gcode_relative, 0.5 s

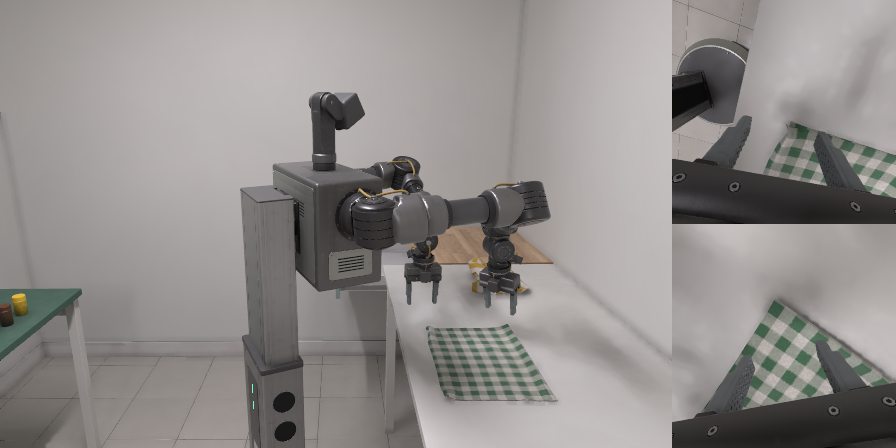R 585 -112 942, 19 7 -98, 40 -92 1, 71. L 404 52 933, 0 0 -100, 95 -31 0, 72. Base. Camera -451 -1250 1609, 38 89 -26, 92 -39 -1

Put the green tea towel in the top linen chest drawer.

T1 G91 G1 X25.2 Y10.3 Z-16.3 A0.4 B-0.2 C-1.5 S70.7
T2 G91 G1 X4.6 Y-19.6 Z-15.5 A0.0 B0.0 C18.1 S72.3
